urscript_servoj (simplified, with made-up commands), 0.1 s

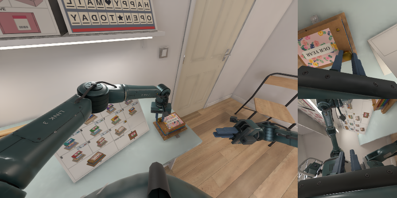R joints 79 75 -115 91 3 81 -36, 359 -261 196, -11 99 2, 1 2 -100, 16. L joints 84 -2 -106 57 -85 75 -124, 521 -35 67, -2 0 -100, 4 100 0, 24. Torso joints 437. Base. Head 4 39. Camera 115 6 556, 78 5 -63, 7 -100 0
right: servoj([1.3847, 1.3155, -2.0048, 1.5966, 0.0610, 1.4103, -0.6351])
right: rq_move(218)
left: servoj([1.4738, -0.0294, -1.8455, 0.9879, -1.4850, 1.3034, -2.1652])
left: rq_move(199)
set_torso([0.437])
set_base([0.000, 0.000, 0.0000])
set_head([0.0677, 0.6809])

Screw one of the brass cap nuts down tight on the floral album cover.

left: servoj([1.4732, -0.0324, -1.8449, 0.9839, -1.4859, 1.3070, -2.2081])
left: rq_move(223)
set_base([0.000, 0.000, 0.0001])
set_head([0.0678, 0.6783])
